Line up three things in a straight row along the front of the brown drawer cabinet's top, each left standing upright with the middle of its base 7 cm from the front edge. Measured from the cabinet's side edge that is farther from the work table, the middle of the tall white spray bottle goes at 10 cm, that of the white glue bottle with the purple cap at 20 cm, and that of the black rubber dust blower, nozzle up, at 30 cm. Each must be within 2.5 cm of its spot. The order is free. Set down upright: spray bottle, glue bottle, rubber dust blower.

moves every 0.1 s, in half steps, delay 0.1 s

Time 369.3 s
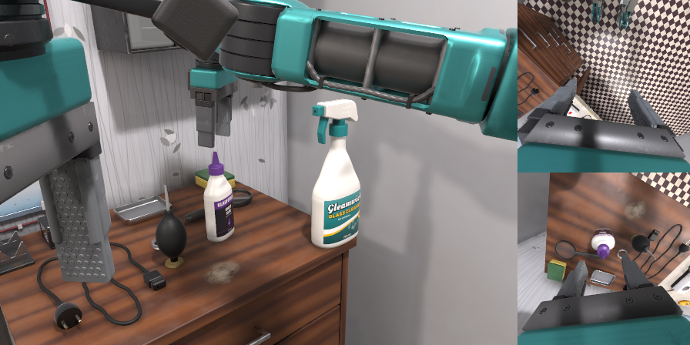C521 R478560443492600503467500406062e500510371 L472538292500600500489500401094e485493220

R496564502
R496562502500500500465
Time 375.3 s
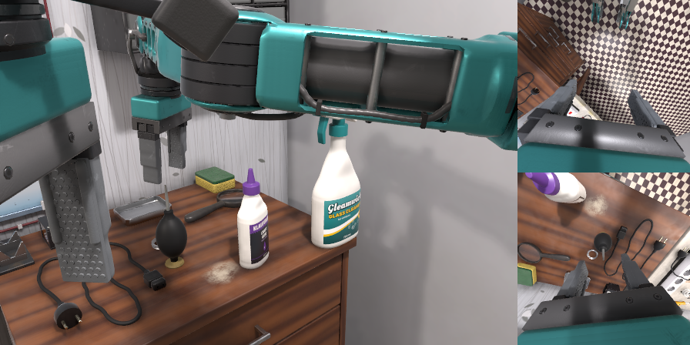C521 R459565419492600503463500407062e493512350 L472538292500600500489500401094e485493220

R499528502
R498554503500500500460
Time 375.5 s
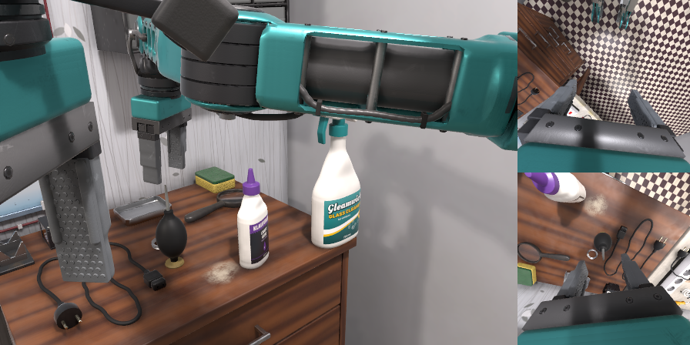C521 R459566419492600503463500407062e493514350 L472538292500600500489500401094e485493220

R497572505500500500460
R496574502500500500460
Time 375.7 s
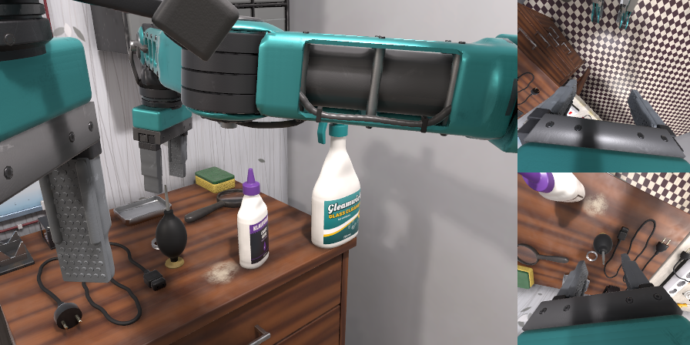C521 R459573419492600503463500407062e493518350 L472538292500600500489500401094e485493220

R497558501500500500460
R497538501502500501460
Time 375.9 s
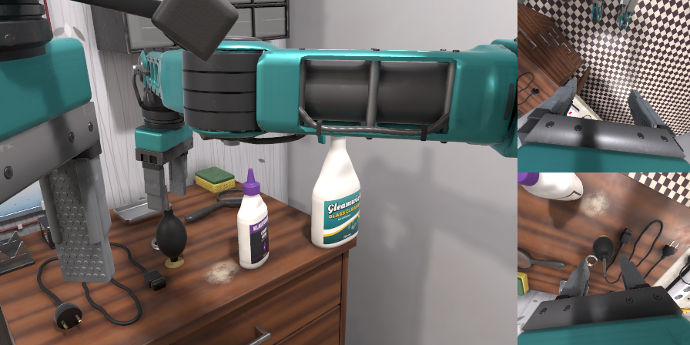C521 R459581419492600503463499407047e493521351 L472538292500600500489500401094e485493220

R499520502
hold
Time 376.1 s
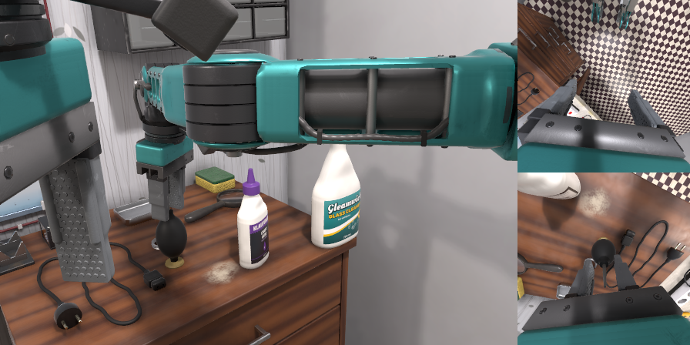C521 R458584419492600503463500407029e493523351 L472538292500600500489500401094e485493220

hold
R501498498500500500493
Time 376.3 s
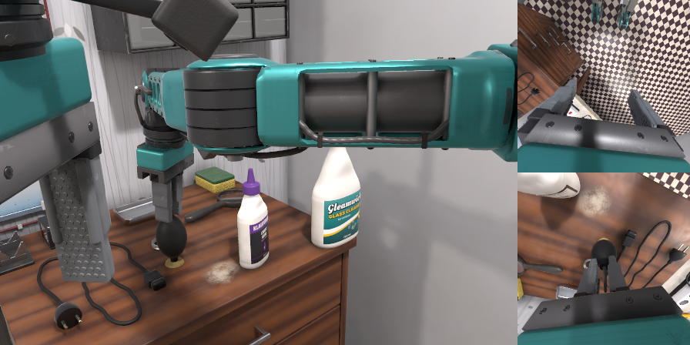C521 R458584420492600503463500407013e493523351 L472538292500600500489500401094e485493220

hold
hold
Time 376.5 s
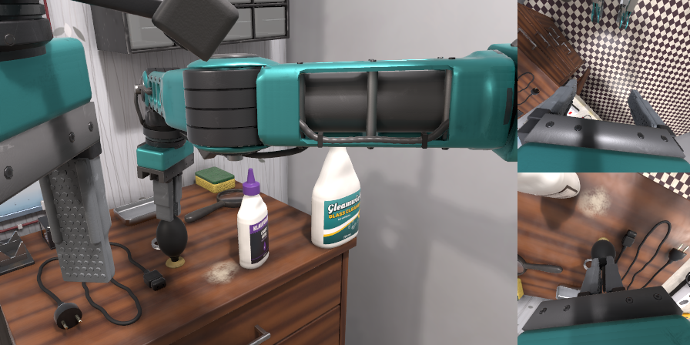C521 R458585419492600503463500407012e493522351 L472538292500600500489500401094e485493220

R500500500500500500495
R499500502500500500504
hold
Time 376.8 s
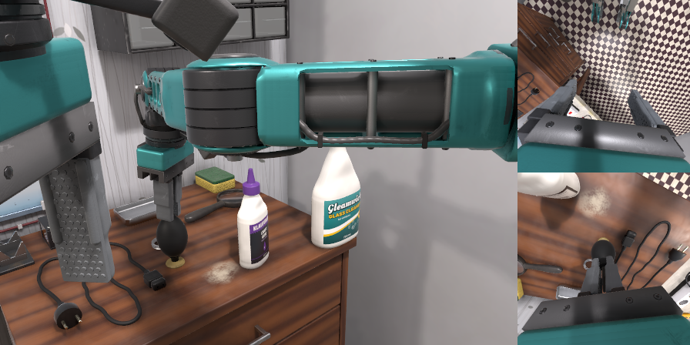C521 R458584419492600503464500407012e493522351 L472538292500600500489500401094e485493220

R500500500
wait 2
R500486500
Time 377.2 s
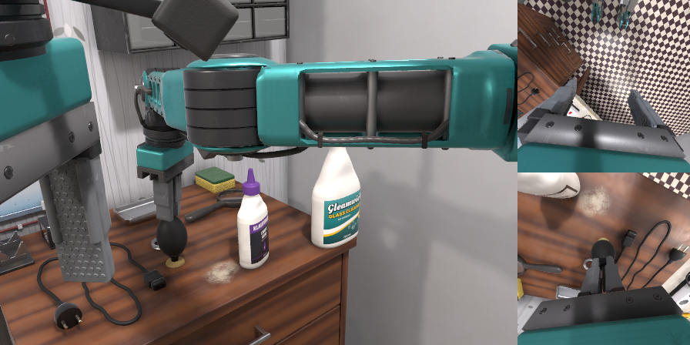C521 R458585420492600503463500407012e493523351 L472538292500600500489500401094e485493220

R502470497
R511460490500492500500
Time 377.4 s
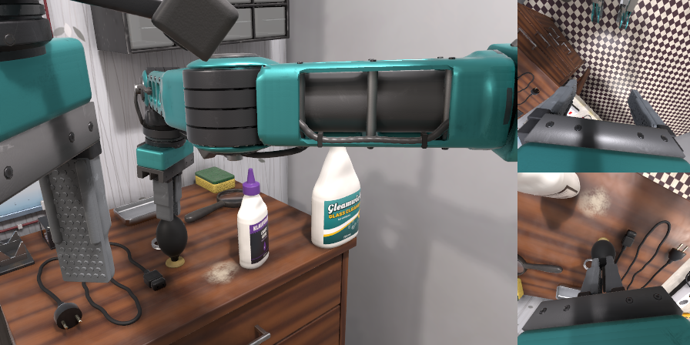C521 R458582419491600503463500407012e493521350 L472538292500600500489500401094e485493220

R520458482500484500500
R530470473498476499500
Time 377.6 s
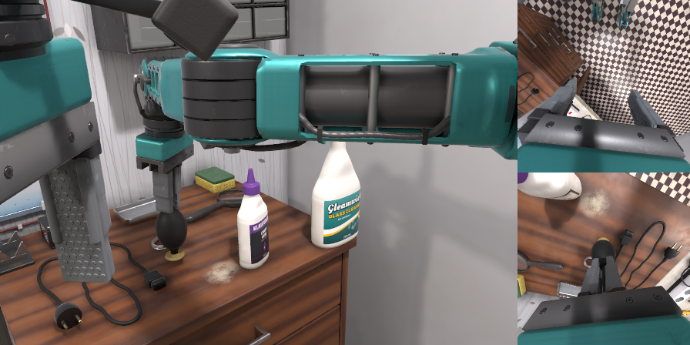C521 R460578418491600503467500406012e493518347 L472538292500600500489500401094e485493220

R537486466499470497500
R539496462500468500500
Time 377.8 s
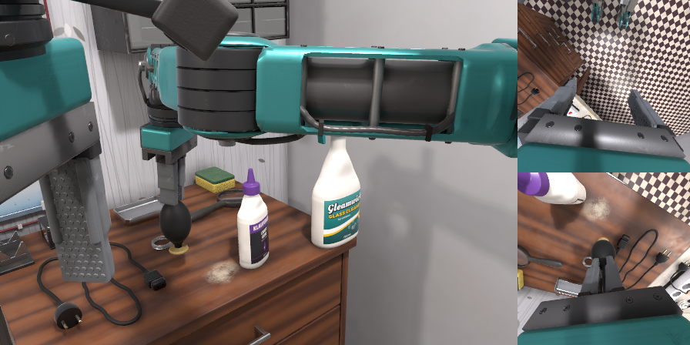C521 R463575415491600502477500403012e492517343 L472538292500600500489500401094e485493220

R539500462500468500500
R539508462500470500500
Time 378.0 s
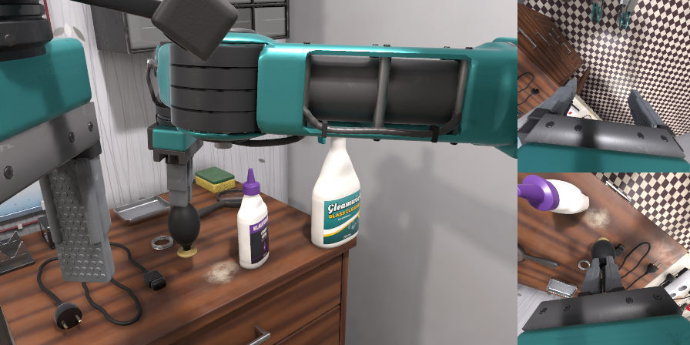C521 R468575411491600501489500401012e492516338 L472538292500600500489500401094e485493220

R536516468501472498500
R525524478501482498500
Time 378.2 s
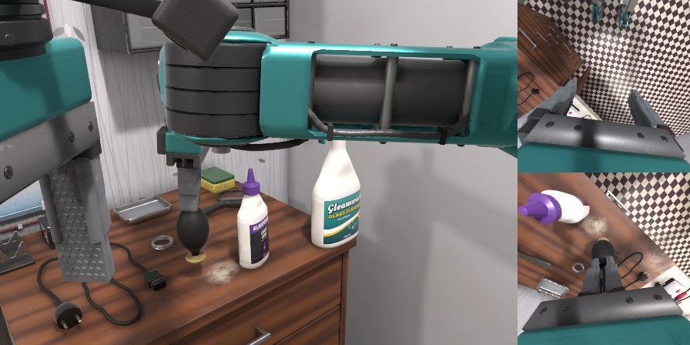C521 R472576406491600500500500400012e492516334 L472538292500600500489500401094e485493220

R512526488498492499500
R505518496
